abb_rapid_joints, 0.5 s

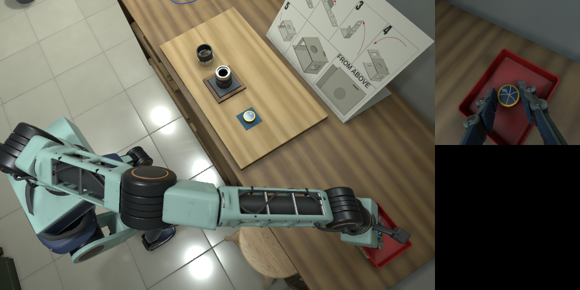R joints 63 70 35 45 -45 38 -161, 565 -653 37, 37 -44 -81, -77 -64 -1, 36. Torso joints 269. Base. Camera 270 -472 811, 16 33 -93, 77 -63 -8
MoveAbsJ [63.5,69.7,35.1,45.0,-45.3,38.3,-161.3], vmax, fine, tool0;
g_MoveTo 36.1;
Set_torso [269.4];
Set_base [0.0,0.0,0.0];

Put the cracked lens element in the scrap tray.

MoveAbsJ [63.2,69.7,34.8,45.1,-45.4,38.2,-160.8], vmax, fine, tool0;
g_MoveTo 47.4;
